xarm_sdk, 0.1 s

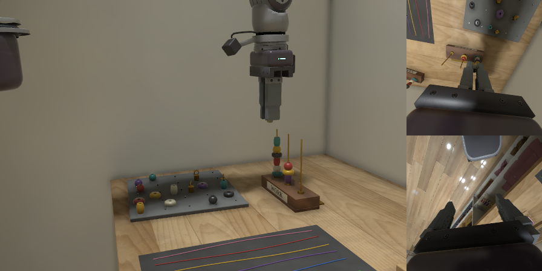R 326 -126 221, 0 0 -100, 0 100 0, 94. L 340 585 168, -1 -1 -100, -70 71 0, 12. Base. Camera 590 -124 291, -49 85 -21, 87 49 -4
right.set_servo_cartesian([326.1, -126.4, 220.9, -179.9, -0.1, -180.0])
right.set_gripper_position(850)
left.set_servo_cartesian([339.6, 585.1, 168.4, 179.9, -0.6, -135.3])
left.set_gripper_position(112)
base.move(0.0, 0.0, 0.0)

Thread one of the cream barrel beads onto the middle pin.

right.set_servo_cartesian([326.2, -126.1, 220.9, -180.0, 0.0, -180.0])
left.set_servo_cartesian([371.0, 578.8, 168.0, 180.2, -0.4, -135.4])
left.set_gripper_position(0)
base.move(0.1, 0.0, 0.0)
